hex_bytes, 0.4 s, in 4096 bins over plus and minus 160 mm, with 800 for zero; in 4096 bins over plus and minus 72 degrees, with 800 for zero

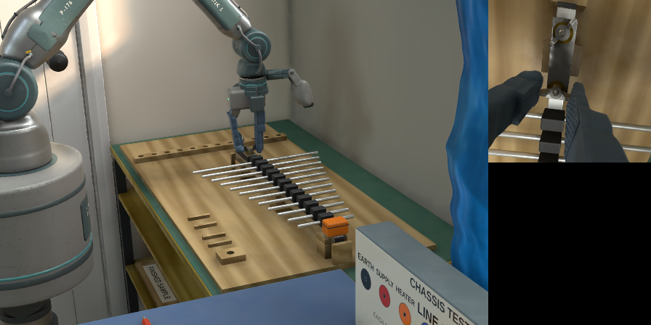R 0 613 1854, 0 100 0, 98 0 19, 30. Base. Camera 707, -2 33 94, 100 5 0

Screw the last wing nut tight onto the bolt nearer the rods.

7777C4801800805D16C46800800800
